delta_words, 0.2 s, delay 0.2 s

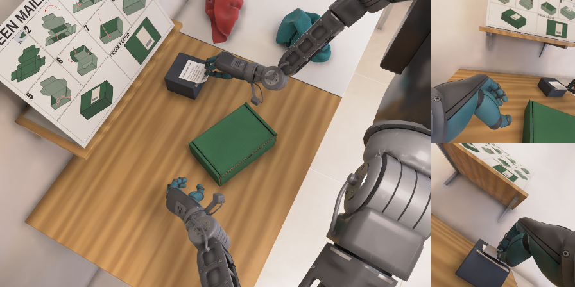R -61 1026 736, -65 70 30, -64 -71 28, 0, tips 15 40 123, 23 50 125, 6 51 124, -10 42 57. L -105 976 332, 20 74 64, 96 -1 -29, 28, tips 16 -26 124, 24 -69 125, 7 -69 125, -10 -40 66. Base. Camera 1138, -4 91 42, 100 4 0

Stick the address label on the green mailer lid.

R right 16 up 42 near 7 tipaway 0t501514495i498491496m499493496r500500500 L right 0 close 1t500500500i500500500m499500500r500500500
